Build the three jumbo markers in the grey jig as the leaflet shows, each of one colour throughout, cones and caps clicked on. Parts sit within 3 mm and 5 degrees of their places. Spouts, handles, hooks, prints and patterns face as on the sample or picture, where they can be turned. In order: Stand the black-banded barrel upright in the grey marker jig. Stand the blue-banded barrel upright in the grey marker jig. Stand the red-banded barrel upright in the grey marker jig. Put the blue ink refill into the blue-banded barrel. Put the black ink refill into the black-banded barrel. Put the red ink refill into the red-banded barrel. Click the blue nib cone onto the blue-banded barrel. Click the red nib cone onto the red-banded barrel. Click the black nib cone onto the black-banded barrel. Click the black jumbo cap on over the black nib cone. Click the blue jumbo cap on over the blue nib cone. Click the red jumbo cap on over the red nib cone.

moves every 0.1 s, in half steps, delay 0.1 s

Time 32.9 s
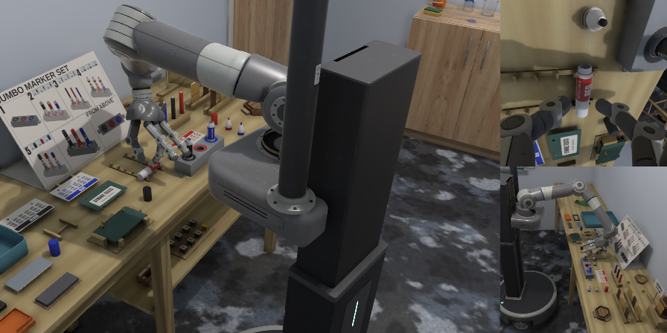C533 R436714589509594466586475455033t500471676i530625657m500527678r470624657e445597530

R507526497t500502500m500498500
R505524496t500506500m500495500
R504518498m500495500
R503510499t500506500m500495500
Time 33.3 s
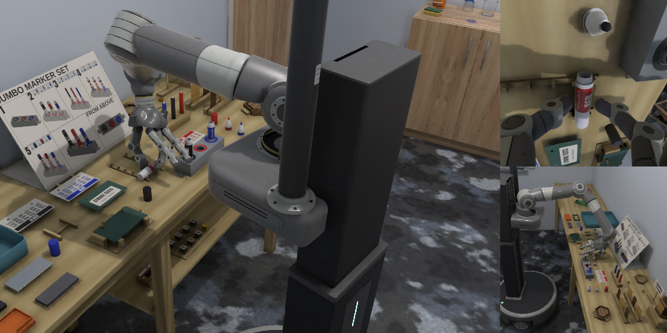C533 R437719589509594466586475454027t500474676i530625657m500524678r470624657e445600531

Rt500505500m500495500
Rt500505500m500495500
Rt500502499m500496498
Rt500503498i500494505m500492497r500494505
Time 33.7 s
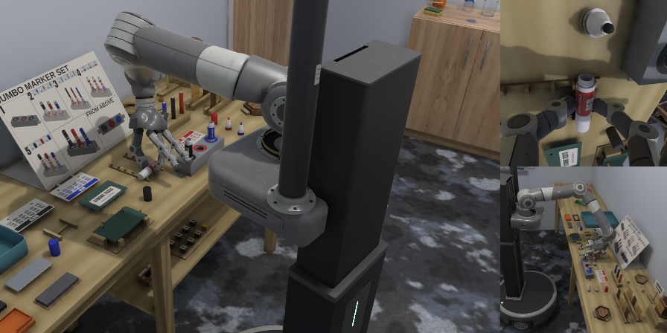C533 R437720589508594466586476454020t500478676i530625657m500521679r470624657e445600531

R500494500i500493506r500493506
R500486500t500505499i500493506m500492498r500492506
R500468500t500504499i500492506m500495498r500492506e498486489
R501450498501498498500i500493505r500492506e498474484
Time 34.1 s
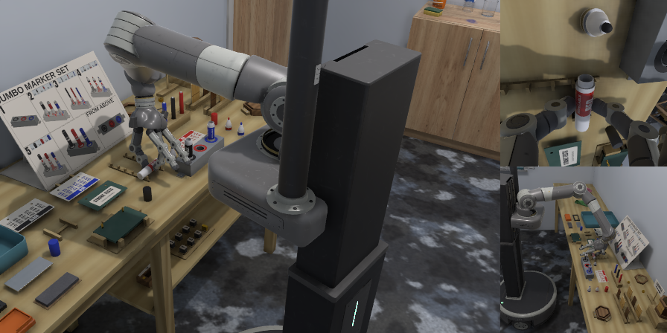C533 R437718589509594466586476454019t500478676i530618663m500520678r470617663e444598530

R500430500502494497500
R503414502504490498500i500496502m500495499
R507408504507482497500
R507410504511474495500
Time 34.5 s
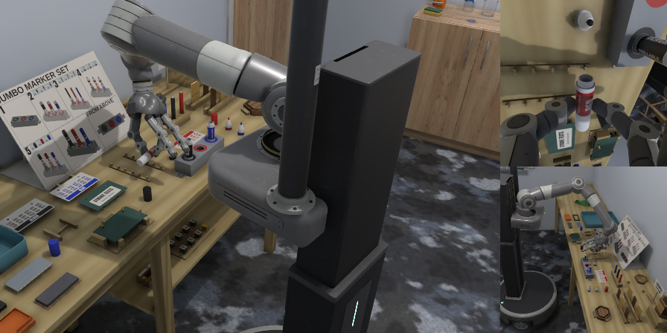C533 R438701589512595469588476459019t500478676i530610668m500521678r470610668e445586524

R509422504512470493500
R511434505513468495500i500499501m500493498r500499500
R513448506515466496500t500505499i500498502r500498501
R511458505515466496500i500496503m500492497r500496502
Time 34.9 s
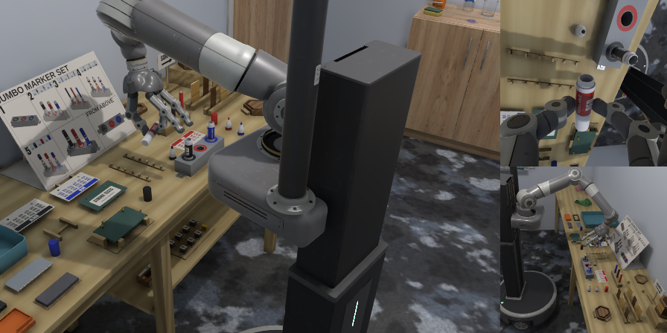C533 R440685591520596483595476478019t500478676i530609668m500520678r470609669e447575514

R511466505517468497500i500495503r500496503
R511470505516468498500r500496503
R514472505516466498500i500497502r500497502
R514476505516466501500
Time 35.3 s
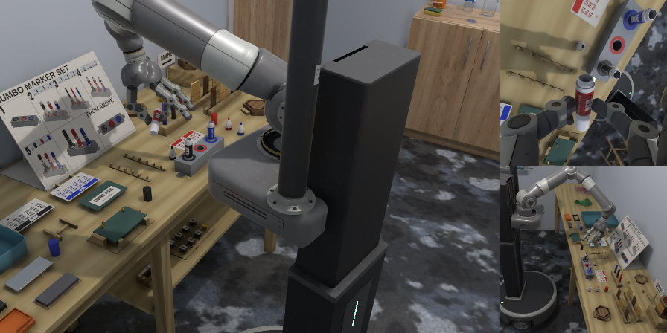C533 R443678592524597500597476499019t500478676i530605671m500520678r470605671e449568504

R514480505516468501500
R514482507515468503500
R514484507517466504500e519468462
R515486506515466506500
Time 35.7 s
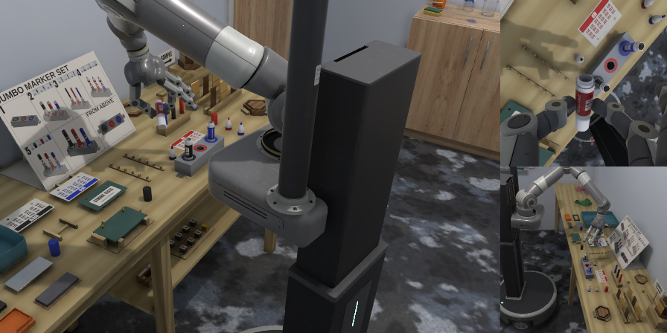C533 R446674593520597515596477519019t500478676i530603672m500520678r470603672e452562498

R515486503515468506500
R515488506514468507500
R515490506514468507500
R515492506513468509500
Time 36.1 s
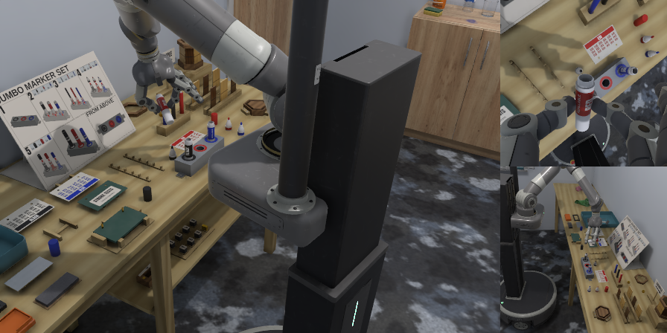C533 R449671595508595531588478543019t500478676i530603672m500520678r470603672e461550493

R515494506512466511500
R518494510512468511500
R516494508510472509500
R509496504507478507500
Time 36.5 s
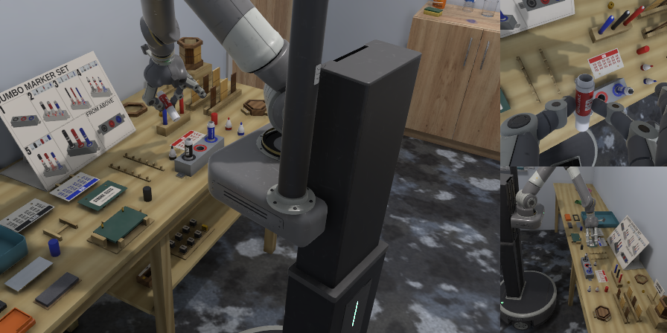C533 R452670597492591540577479561019t500478676i530603672m500520678r470604672e477536502

R508496503504484508500
R508498503504484508500
R509498504504486505500
R505498503502490504500
